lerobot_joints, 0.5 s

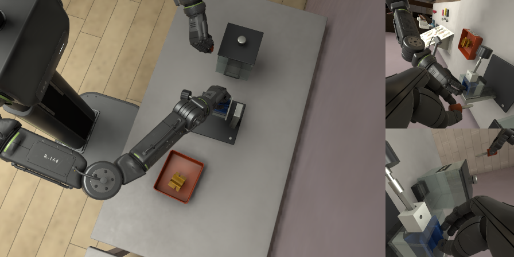R joints 69 12 -92 75 61 -27 -28, 583 116 181, 53 10 -84, -2 99 10, 13, tips 12 27 104, 20 52 106, 5 52 105, -8 34 53, -18 34 48. L joints 101 77 -119 119 101 -22 -76, 496 244 274, 64 -1 -77, 1 100 0, 4, tips 13 -27 105, 13 -49 106, 5 -38 54, -8 -35 48, -18 -34 44. Torso joints 844. Base. Camera 601 -261 1251, -8 24 -97, 95 30 0
{"right_j1.pos": 69.1, "right_j2.pos": 12.0, "right_j3.pos": -92.0, "right_j4.pos": 75.0, "right_j5.pos": 60.7, "right_j6.pos": -26.9, "right_j7.pos": -28.3, "right_grip.pos": 16, "right_thumb_x.pos": 12.1, "right_thumb_y.pos": 26.8, "right_thumb_z.pos": 104.5, "right_index_x.pos": 20.1, "right_index_y.pos": 51.8, "right_index_z.pos": 105.5, "right_middle_x.pos": 5.2, "right_middle_y.pos": 52.1, "right_middle_z.pos": 105.4, "right_ring_x.pos": -8.4, "right_ring_y.pos": 33.8, "right_ring_z.pos": 53.4, "right_little_x.pos": -18.2, "right_little_y.pos": 33.7, "right_little_z.pos": 48.0, "left_j1.pos": 100.9, "left_j2.pos": 77.1, "left_j3.pos": -118.9, "left_j4.pos": 118.5, "left_j5.pos": 100.8, "left_j6.pos": -21.7, "left_j7.pos": -75.7, "left_grip.pos": 5, "left_thumb_x.pos": 12.6, "left_thumb_y.pos": -27.1, "left_thumb_z.pos": 104.6, "left_index_x.pos": 13.2, "left_index_y.pos": -48.9, "left_index_z.pos": 105.6, "left_middle_x.pos": 5.4, "left_middle_y.pos": -37.8, "left_middle_z.pos": 53.9, "left_ring_x.pos": -8.1, "left_ring_y.pos": -35.4, "left_ring_z.pos": 48.1, "left_little_x.pos": -18.0, "left_little_y.pos": -34.3, "left_little_z.pos": 43.9, "t1.pos": 844.0, "forward.pos": 0.0, "left.pos": 0.0, "turn_left.pos": 0.0}

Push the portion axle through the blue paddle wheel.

{"right_j1.pos": 57.7, "right_j2.pos": 17.0, "right_j3.pos": -85.2, "right_j4.pos": 96.7, "right_j5.pos": 17.3, "right_j6.pos": -40.4, "right_j7.pos": -6.6, "right_grip.pos": 72, "right_thumb_x.pos": 12.6, "right_thumb_y.pos": 4.3, "right_thumb_z.pos": 104.6, "right_index_x.pos": 20.1, "right_index_y.pos": 74.1, "right_index_z.pos": 105.6, "right_middle_x.pos": 5.3, "right_middle_y.pos": 74.1, "right_middle_z.pos": 105.4, "right_ring_x.pos": -8.4, "right_ring_y.pos": 33.7, "right_ring_z.pos": 55.8, "right_little_x.pos": -17.6, "right_little_y.pos": 32.7, "right_little_z.pos": 49.6, "left_j1.pos": 100.9, "left_j2.pos": 77.1, "left_j3.pos": -118.9, "left_j4.pos": 118.6, "left_j5.pos": 100.7, "left_j6.pos": -21.8, "left_j7.pos": -75.6, "left_grip.pos": 0, "left_thumb_x.pos": 13.3, "left_thumb_y.pos": -36.6, "left_thumb_z.pos": 101.8, "left_index_x.pos": 14.3, "left_index_y.pos": -40.2, "left_index_z.pos": 102.6, "left_middle_x.pos": 5.4, "left_middle_y.pos": -37.8, "left_middle_z.pos": 53.8, "left_ring_x.pos": -8.1, "left_ring_y.pos": -35.5, "left_ring_z.pos": 47.9, "left_little_x.pos": -17.8, "left_little_y.pos": -34.3, "left_little_z.pos": 43.9, "t1.pos": 843.9, "forward.pos": -0.1, "left.pos": 0.1, "turn_left.pos": 0.0}
